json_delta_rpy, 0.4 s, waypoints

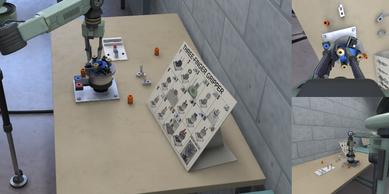R 610 -34 160, 0 0 -100, 100 3 0, 27. Base. Camera 923 -1684 1139, -5 81 -58, 100 8 3

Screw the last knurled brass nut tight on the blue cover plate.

{"arm": {"position": {"x": 0.6, "y": -1.1, "z": 0.2}, "rotation": {"roll": 0.0, "pitch": -0.1, "yaw": 55.6}, "grip": 0.24}, "base": {"forward": -0.3, "left": 0.0, "turn_left": 0.0}}
